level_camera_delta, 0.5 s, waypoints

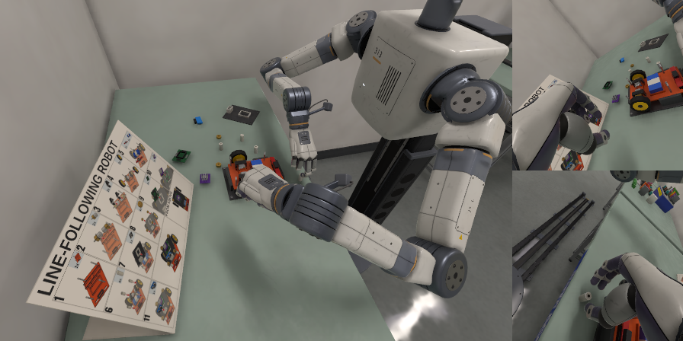R 179 600 572, 0 100 0, 25 0 -97, 30, tips 15 24 124, 24 69 125, 6 69 125, -10 40 66, -21 39 60. L 21 470 356, -21 94 27, 56 34 -75, 11, tips 15 -29 124, 15 -66 126, 6 -43 75, -10 -40 65, -21 -39 59. Base. Camera 657, 3 73 68, 100 -4 0

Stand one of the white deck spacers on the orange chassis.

R502527499500500500493t500503501i500498500m500497500r500500501l500499500 L500500500500500500501t500500500i500500500m500500500r500500500l500499499 B500500500
